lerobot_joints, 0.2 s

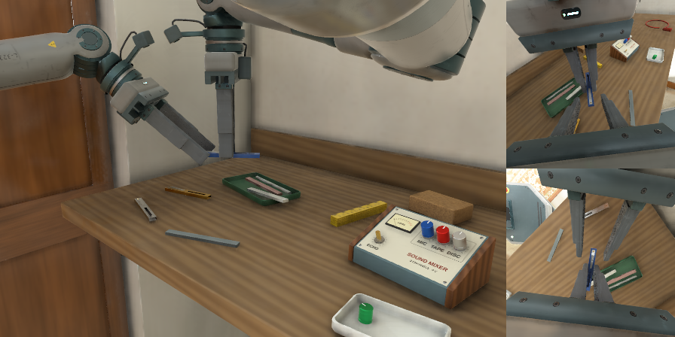R joints 79 34 -71 88 79 -103 -34, 685 -232 114, 0 0 -100, 100 -9 0, 13. L joints 71 8 -69 69 -81 62 -46, 689 -190 110, -7 -74 -67, -100 9 0, 50. Torso joints 659. Camera -44 -266 292, 96 -2 -28, -2 -100 0
{"right_j1.pos": 79.2, "right_j2.pos": 34.2, "right_j3.pos": -71.0, "right_j4.pos": 87.5, "right_j5.pos": 79.3, "right_j6.pos": -102.5, "right_j7.pos": -34.2, "right_grip.pos": 10, "left_j1.pos": 71.3, "left_j2.pos": 8.5, "left_j3.pos": -69.5, "left_j4.pos": 69.3, "left_j5.pos": -81.1, "left_j6.pos": 61.8, "left_j7.pos": -45.9, "left_grip.pos": 39, "t1.pos": 659.5}

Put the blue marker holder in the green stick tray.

{"right_j1.pos": 79.0, "right_j2.pos": 35.5, "right_j3.pos": -70.7, "right_j4.pos": 87.9, "right_j5.pos": 79.2, "right_j6.pos": -102.1, "right_j7.pos": -34.7, "right_grip.pos": 0, "left_j1.pos": 71.8, "left_j2.pos": 9.2, "left_j3.pos": -69.2, "left_j4.pos": 69.7, "left_j5.pos": -80.7, "left_j6.pos": 62.5, "left_j7.pos": -45.8, "left_grip.pos": 39, "t1.pos": 659.5}
